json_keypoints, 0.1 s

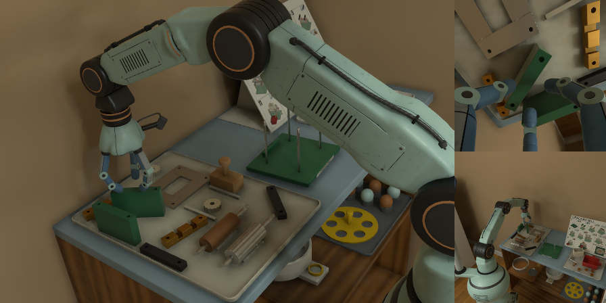R 588 -206 102, -1 0 -100, -19 98 0, 43, tips 0 -30 147, 26 15 147, -26 15 146. Base. Camera 113 622 713, 25 -82 -52, -97 -24 -9
{"arm": {"points": [589.5, -205.6, 221.7, 594.4, -236.5, 101.7, 582.2, -174.7, 101.8], "thumb": [0.0, -29.6, 147.0], "index": [25.5, 14.9, 146.9], "middle": [-25.5, 14.7, 146.4]}, "base": [0.0, 0.0, 0.000]}

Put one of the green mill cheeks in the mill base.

{"arm": {"points": [589.8, -206.5, 219.7, 594.8, -237.4, 99.7, 582.6, -175.6, 99.8], "thumb": [0.0, -29.7, 147.0], "index": [25.5, 14.5, 147.1], "middle": [-25.5, 14.4, 147.1]}, "base": [-0.3, -0.1, 0.000]}
